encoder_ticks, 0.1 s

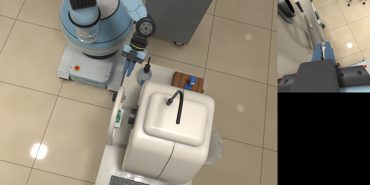R joints -30 4 27 124 -59 51 106, 563 344 313, 68 -14 -72, -19 -98 1, 10. Camera 996 399 1355, -32 2 -95, -23 97 9
1707,2094,2359,3457,1378,2631,3258,10

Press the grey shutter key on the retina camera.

1636,2161,2394,3387,1393,2806,3360,10
